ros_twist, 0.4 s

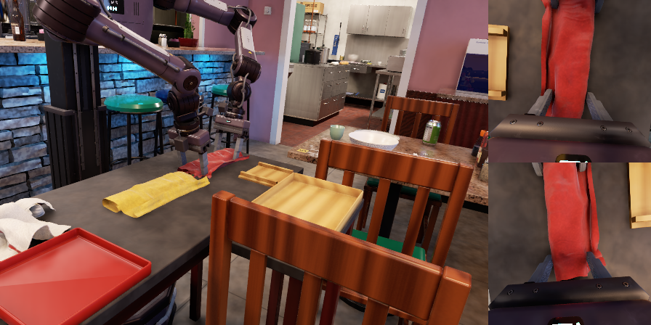R 385 25 15, 0 26 -97, 100 1 0, 66. L 382 197 15, 0 -26 -97, -100 -1 0, 67. Base. Camera 987 -743 379, -47 82 -33, 85 52 8

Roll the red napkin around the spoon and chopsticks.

right_twist: {linear: {x: 0.001, y: 0.001, z: 0.000}, angular: {x: 0.01, y: 0.01, z: 0.00}}
right_gripper: {position: 0.060}
left_twist: {linear: {x: -0.001, y: 0.001, z: -0.002}, angular: {x: -0.01, y: 0.00, z: 0.00}}
left_gripper: {position: 0.061}
cmd_vel: {linear: {x: 0.000, y: 0.000}, angular: {z: 0.000}}
